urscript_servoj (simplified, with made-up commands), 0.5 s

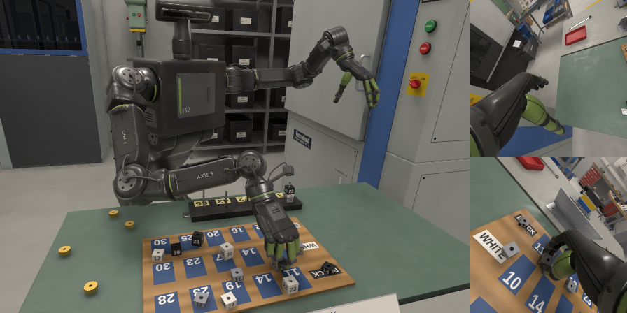R joints 42 20 -41 88 14 -84 50, 586 -154 37, 0 1 -100, 97 -22 0, 23, tips 15 26 124, 24 63 125, 6 63 125, -10 40 66, -21 39 60. L joints 93 65 -63 104 76 -89 35, 502 330 336, 0 0 -100, -100 0 0, 96, tips 15 12 123, 21 -106 124, 4 -106 125, -13 -107 122, -28 -104 102. Torso joints 352. Base. Camera 880 -625 480, -65 68 -34, 72 69 3
right: servoj([0.7339, 0.3570, -0.7200, 1.5411, 0.2367, -1.4695, 0.8656])
right: rq_move(195)
right: set_thumb([0.015, 0.026, 0.124])
right: set_index([0.024, 0.063, 0.125])
right: set_middle([0.006, 0.063, 0.125])
right: set_ring([-0.010, 0.040, 0.066])
right: set_little([-0.021, 0.039, 0.060])
left: servoj([1.6311, 1.1314, -1.1000, 1.8070, 1.3264, -1.5556, 0.6188])
left: rq_move(0)
left: set_thumb([0.015, 0.012, 0.123])
left: set_index([0.021, -0.106, 0.124])
left: set_middle([0.004, -0.106, 0.125])
left: set_ring([-0.013, -0.107, 0.122])
left: set_little([-0.028, -0.104, 0.102])
set_torso([0.352])
set_base([0.000, 0.000, 0.0000])

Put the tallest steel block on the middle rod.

right: servoj([0.7420, 0.3579, -0.7151, 1.5566, 0.2426, -1.4915, 0.8628])
right: rq_move(244)
right: set_thumb([0.016, 0.046, 0.119])
right: set_index([0.022, 0.054, 0.122])
right: set_middle([0.005, 0.055, 0.122])
right: set_ring([-0.009, 0.040, 0.061])
right: set_little([-0.020, 0.040, 0.055])
set_base([0.000, 0.000, 0.0001])
